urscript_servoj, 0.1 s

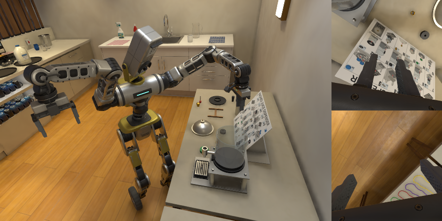R joints 142 -13 97 79 41 104 105, 345 -429 515, 0 0 -100, -10 100 0, 110. L joints -37 128 36 81 -63 87 -99, 469 409 343, 3 6 -100, -92 39 0, 32. Torso joints 417. Base. Camera 1064 -352 941, -74 38 -55, 50 86 -8
servoj([2.4734, -0.2226, 1.6980, 1.3777, 0.7148, 1.8107, 1.8394]) # right
rq_move(0) # right
servoj([-0.6488, 2.2385, 0.6273, 1.4210, -1.1072, 1.5125, -1.7218]) # left
rq_move(180) # left
set_torso([0.417])
set_base([0.000, 0.000, 0.0000])

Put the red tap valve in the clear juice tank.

servoj([-0.5506, 2.1508, 0.5332, 1.4447, -1.1746, 1.5451, -1.5955]) # left
set_base([0.000, 0.000, 0.0003])
